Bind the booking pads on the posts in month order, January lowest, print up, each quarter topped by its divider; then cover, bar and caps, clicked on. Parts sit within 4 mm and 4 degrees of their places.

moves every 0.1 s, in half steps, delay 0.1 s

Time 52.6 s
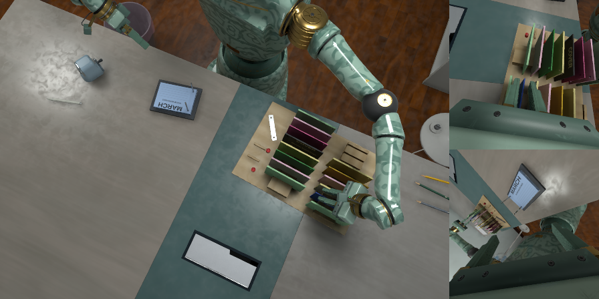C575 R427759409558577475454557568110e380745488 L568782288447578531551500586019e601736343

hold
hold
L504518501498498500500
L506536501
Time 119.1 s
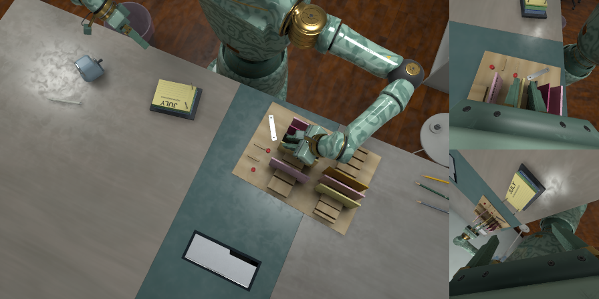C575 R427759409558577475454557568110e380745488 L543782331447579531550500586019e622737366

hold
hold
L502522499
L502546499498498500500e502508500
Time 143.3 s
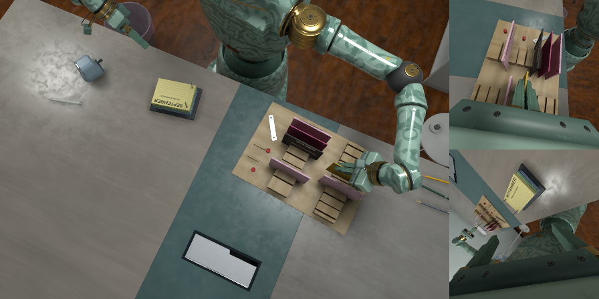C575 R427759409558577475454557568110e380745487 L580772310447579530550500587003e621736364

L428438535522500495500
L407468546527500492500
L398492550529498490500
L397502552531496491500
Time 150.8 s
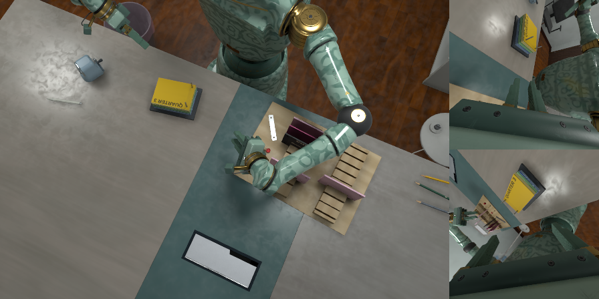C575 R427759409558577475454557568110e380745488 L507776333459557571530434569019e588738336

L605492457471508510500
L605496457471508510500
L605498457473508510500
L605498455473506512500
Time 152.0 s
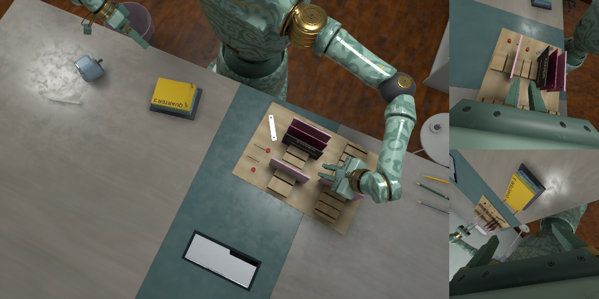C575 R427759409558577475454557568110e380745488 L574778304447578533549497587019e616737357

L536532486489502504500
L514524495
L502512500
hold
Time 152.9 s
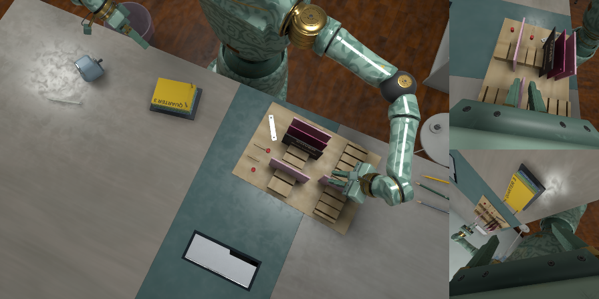C575 R427759409558577475454557568110e380745488 L577786303446579531550500587019e615738357

L500534500
L501520502
L501510502
hold
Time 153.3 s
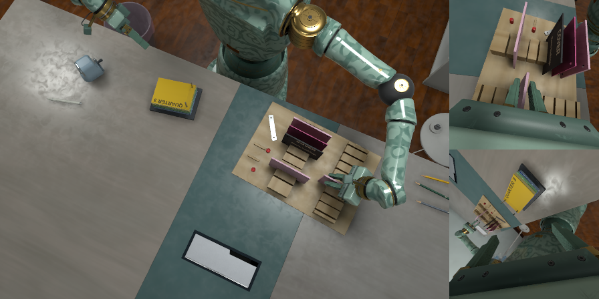C575 R427759409558577475454557568110e380745488 L577792302447579531551500586019e615738356

hold
L500500500500500500481
hold
hold
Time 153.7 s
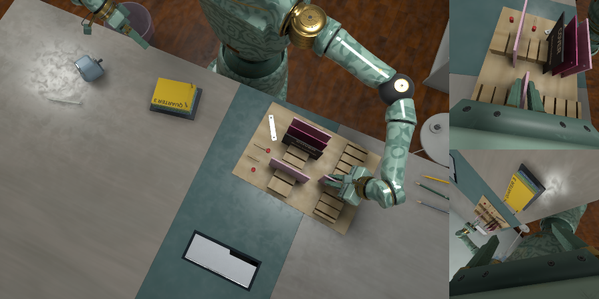C575 R427759409558577475454557568110e380745488 L577793302447579531551500586004e615738356

hold
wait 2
L500468500
L500432500
L500404502
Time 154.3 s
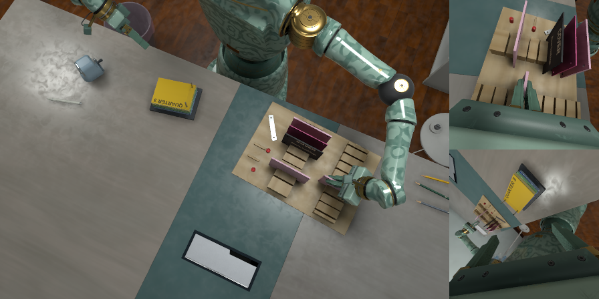C575 R427759409558577475454557568110e380745487 L577788302447579531551500586004e615737357

L497394503502500500500
L481396512506500499500
L458410523513500497500
L432440537520498494500
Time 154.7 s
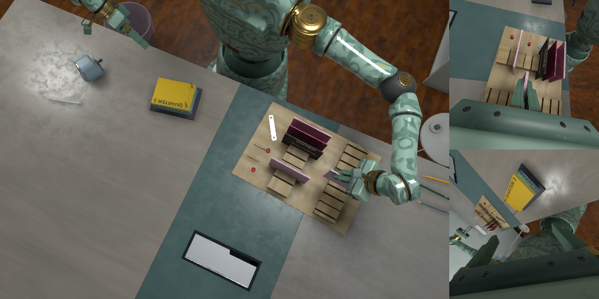C575 R427759409558577475454557568110e380745488 L574767304448579533550497586004e615735356

L412470549527498492500
L403490555531498491500
L398502556531498491500
L400508557529498492500
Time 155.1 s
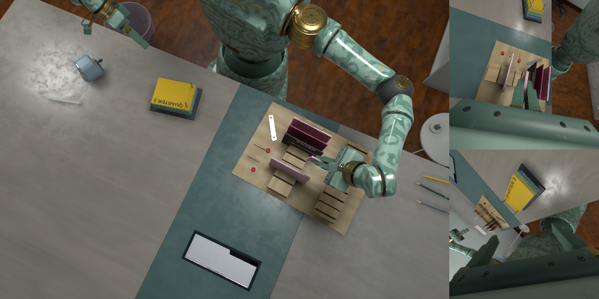C575 R427759409558577475454557568110e380745487 L556761314453574547548477585004e611735352

L400510557529498492500
L400512557530496493500e468504470
L401512555531496491500e462504469
L398510556529496490500e458506468
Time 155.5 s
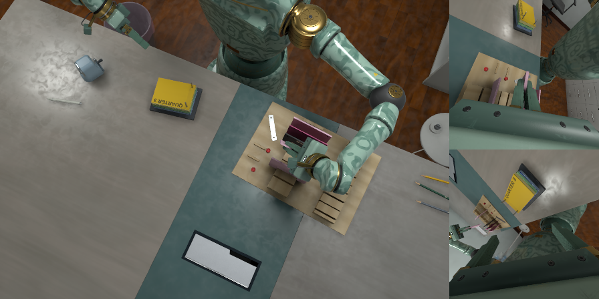C575 R427759409558577475454557568110e380745488 L534764326457566562545456578004e604736346

L401512555529496492500
L401512555529496492500
L398512556531496491500
L399510554531496491500
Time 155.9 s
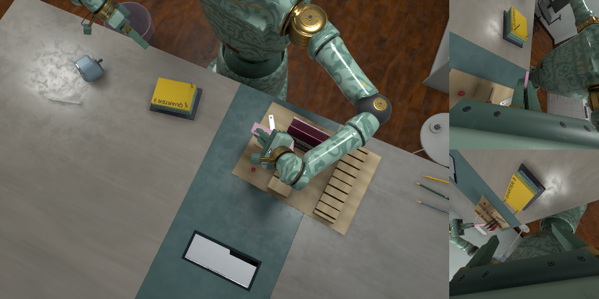C575 R427759409558577475454557568110e380745488 L513766338460555574539437567004e593740338

L397510554529496490500
L397510554529496490500e426524472
L399510554529496490500e422524475
L399510552529494492500e422532482
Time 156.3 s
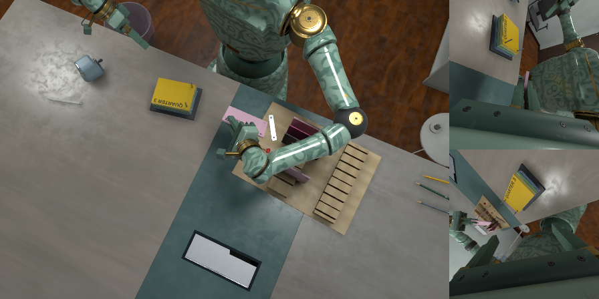C575 R427759409558577475454557568110e380745487 L492768350463540584533421552004e576745332

L399512552531494491500e418536489
L399510552531494491500
L399510552529496490500
L399512552529496490500
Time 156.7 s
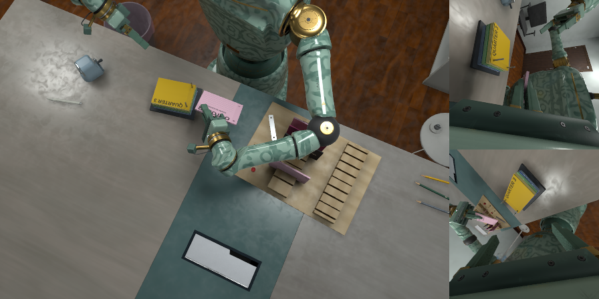C575 R427759409558577475454557568110e380745488 L471770361464524590526410535004e558753330

L400512550529496490500
L407510548527494492500
L411512545525494491500
L421518539522496493500
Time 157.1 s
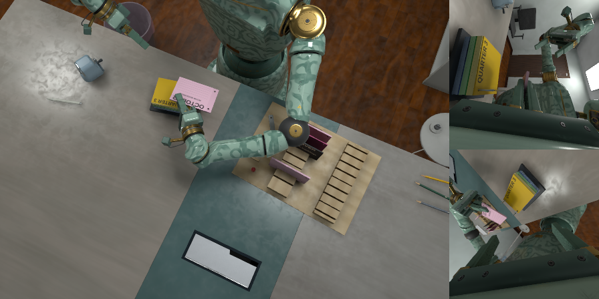C575 R427759409558577475454557568110e380745488 L450772371463508593519403516004e539761334

L428524536520496492500
L442526529518496494500
L458528521513496497500
L474526512507496497500
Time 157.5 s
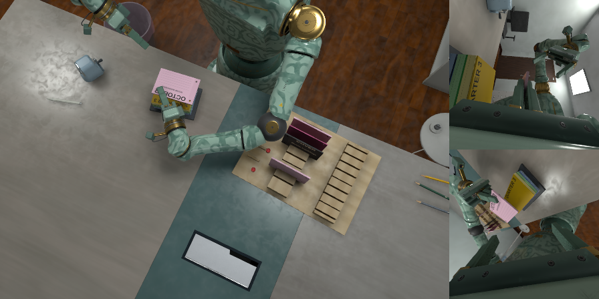C575 R427759409558577475454557568110e380745488 L436777378462497593514401502004e527768341

L486520507
L493512503
L498506501500500500500
hold
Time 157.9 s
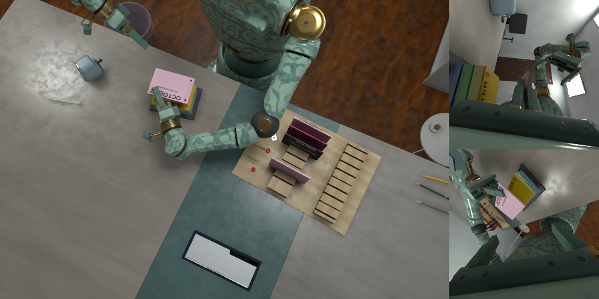C575 R427759409558577475454557568110e380745488 L433780379461495592513401500004e525769343

hold
hold
L502504500502500500500
L502510500
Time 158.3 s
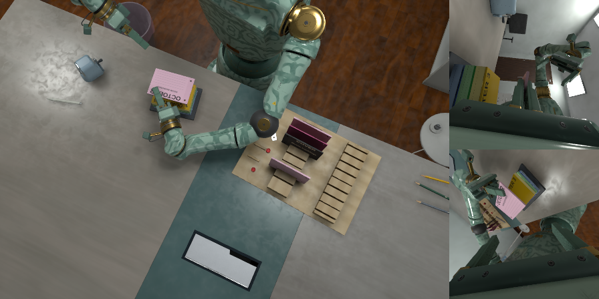C575 R427759409558577475454557568110e380745488 L433781379461495592513401500004e524770343

L500516502
L500518502
L502516500
L502512500
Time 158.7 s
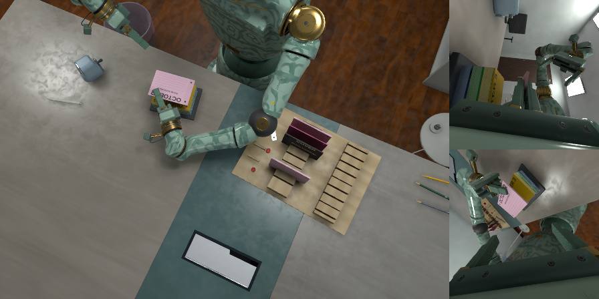C575 R427759409558577475454557568110e380745488 L433785379461494592513401499004e524771344

hold
L500502502
hold
hold
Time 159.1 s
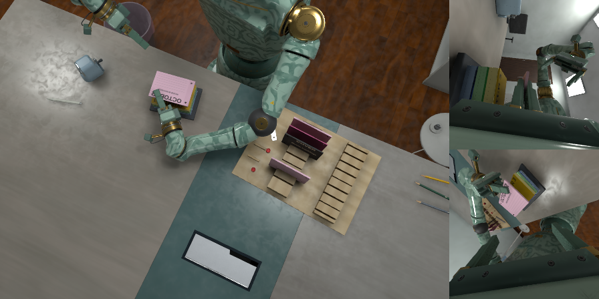C575 R427759409558577475454557568110e380745488 L433786379461494592513401499004e523772345

hold
L502518500
L502534500500500500510
L502526500500500500508
L502510500
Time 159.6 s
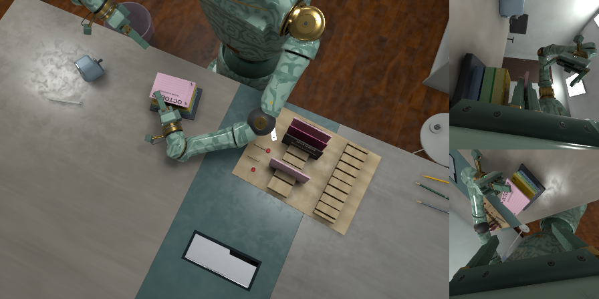C575 R427759409558577475454557568110e380745488 L433790379461494592513401499013e522774346

hold
hold
hold
L497504469498490500500
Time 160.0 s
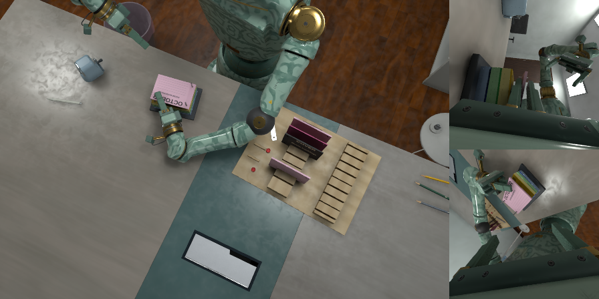C575 R427759409558577475454557568110e380745488 L433791379461494592513401500012e522774346

L499506436494482499500e517486481
L521502421484482496500e541474464
L544492426476488496500
L569478452469500499500
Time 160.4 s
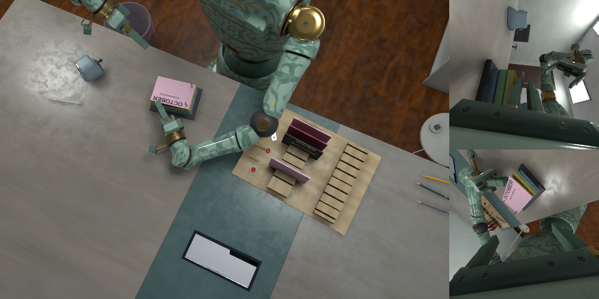C575 R426759409558577475454557568110e380745488 L436792366452502587511401509012e530769340

L587472481467510499500
L594468493466516498500
L596470496466518498507
L597468496466518498500
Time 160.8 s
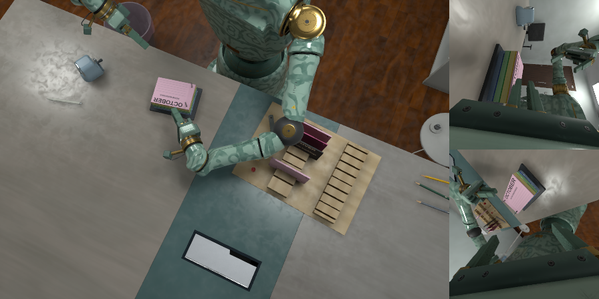C575 R427759409558577475454557568110e380745488 L454786361457525587512406532013e548757332

L597470496465516500500
L602472495465516502500
L604476494464516504500
L605478492466514506500
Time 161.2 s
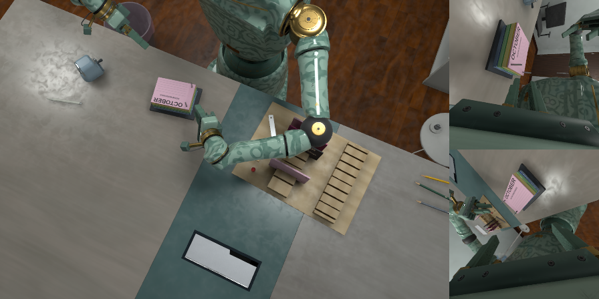C575 R427759409558577475454557568110e380745488 L475780360466547582517418554019e567746330

L607480492465514508500
L609484493465512510500e600460530
L609486493467512511500
L611488491468510515500
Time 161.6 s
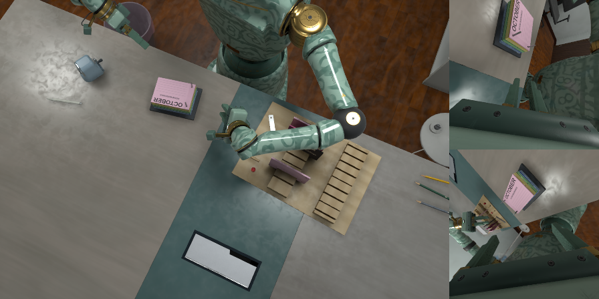C575 R427759409558577475454557568110e380745488 L498777358467564569527436572019e589738337

L609492489467510517500
L609496489467510519500
L607496490469508519500
L607496490469508519500
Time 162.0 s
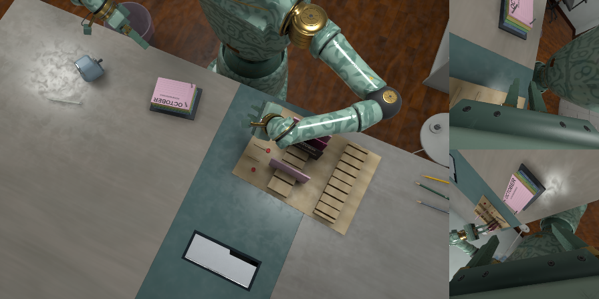C575 R427759409558577475454557568110e380745488 L521776356461575554539460583019e613736354

L607496490469508519500e586502615
L609500491471508520500e576508625
L605506492471508520500e559508625
L590520492474508516500e537504603
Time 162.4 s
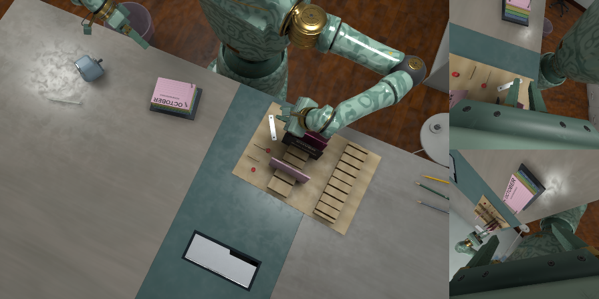C575 R427759409558577475454557568110e380745488 L546776353450579537548490587019e629737380

L567532495481506512500e521502575
L538532497
L513522499
L502512500498500500500
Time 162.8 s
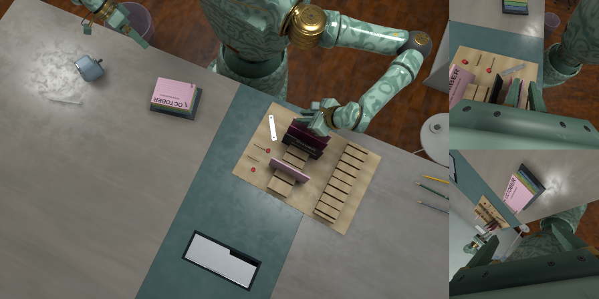C575 R427759409558577475454557568110e380745488 L555781352446578531550500587019e632737390

hold
hold
hold
L500524500
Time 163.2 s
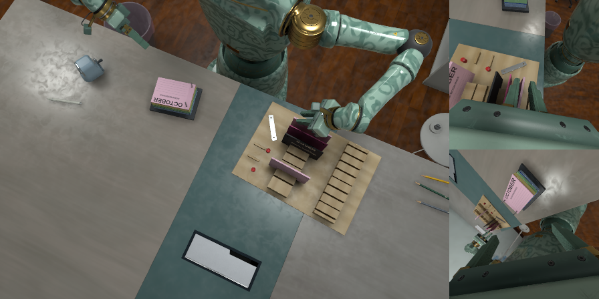C575 R427759409558577475454557568110e380745487 L555782352446579530550501587019e632737390

L502546500
L502548500498502500500
L500536500
L500522500
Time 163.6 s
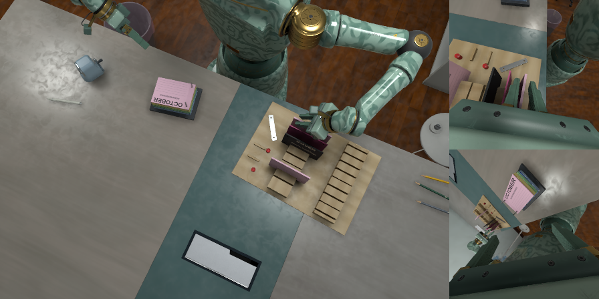C575 R427759409558577475454557568110e380745487 L555791352447579531551501586019e632737389

L502510500
hold
L500500500
L500500500500500500481
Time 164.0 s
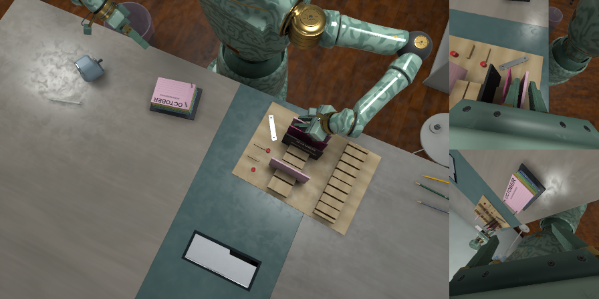C575 R427759409558577475454557568110e380745487 L555793352447579530551501586019e632737389

hold
hold
hold
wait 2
L500466500e501506504
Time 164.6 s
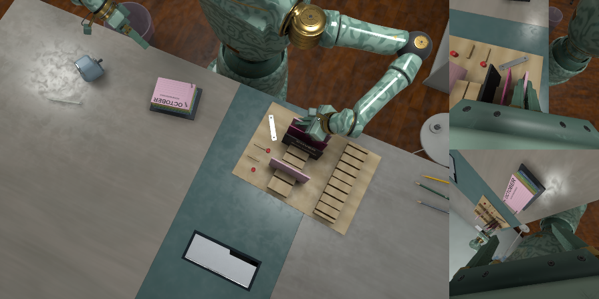C575 R427759409558577475454557568110e380745487 L555793352447579530551501586004e632737389

L500430500e502504509
L500406500e501498504
L496394501502500500500e498496491
L476396507511500498500e490496463
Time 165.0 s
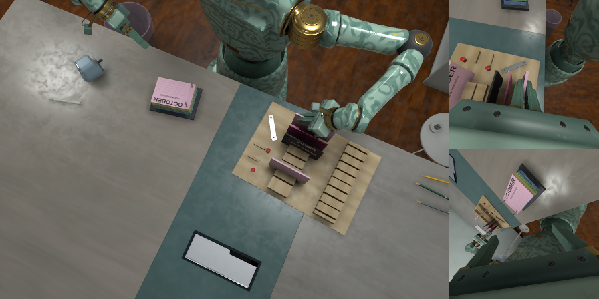C575 R427759409558577475454557568110e380745488 L555778352447579530550501586004e632737390

L452410513517498496500
L424442519527498492500
L402472524535498490500
L393494528540496489500
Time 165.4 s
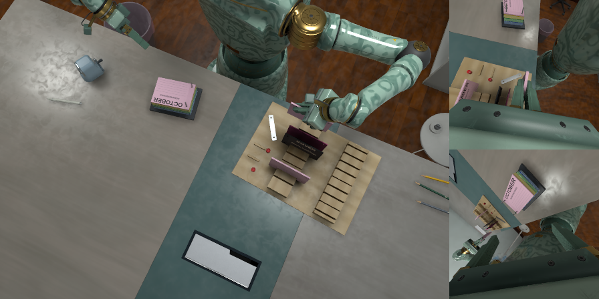C575 R427759409558577475454557568110e380745487 L543762355451577541549486586004e625736371

L393506528538496488500
L393512528538496488500
L391516528538496488500
L391516526538496488500e407506414
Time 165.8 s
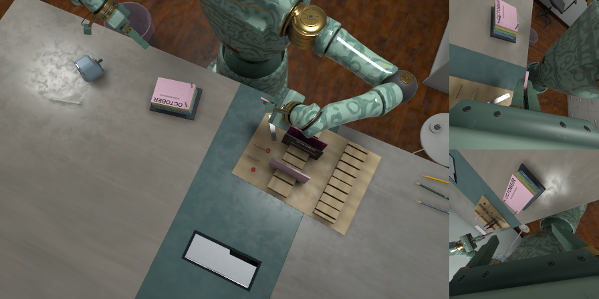C575 R427759409558578475454557568110e380745487 L520763361457567561545458579004e609737350

L391514526538496488500
L391514526538494488500
L391514528538494488500
L391514526538496488500
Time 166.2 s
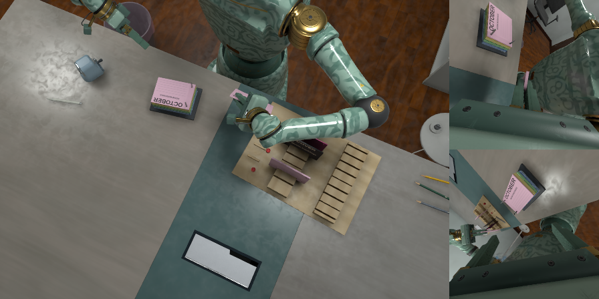C575 R427759409558577475454557568110e380746487 L497766366461552576538434565004e587740335

L391514526538496488500
L389514525538494488500
L391514526538494488500
L392514524538494488500
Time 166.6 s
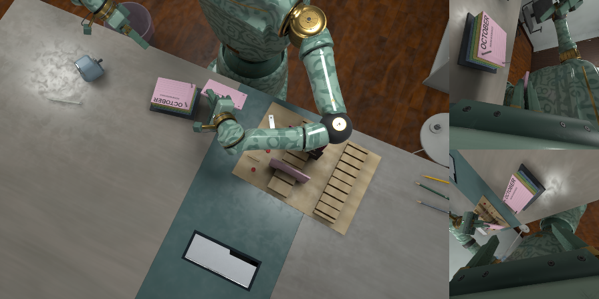C575 R427759409558578475454557568110e380746487 L474769371463533587530415544004e564749330

L394514522536496488500e393542508
L398514521536496488500e397540517
L402516522534494487500
L409520520531494489500
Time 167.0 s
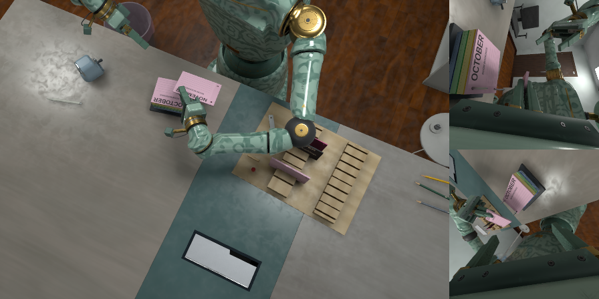C575 R427759409558577475454557568110e380745487 L452772376464512592521404520004e541758333

L420522516527496492500
L437526514520496492500
L455530510516496493500
L471526508511498496500
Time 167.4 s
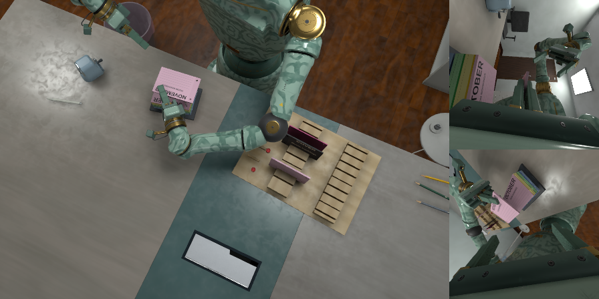C575 R427759409558577475454557568110e380745487 L436777379462497592514401502004e527765340

L485520505
L495512503
L500506502
hold
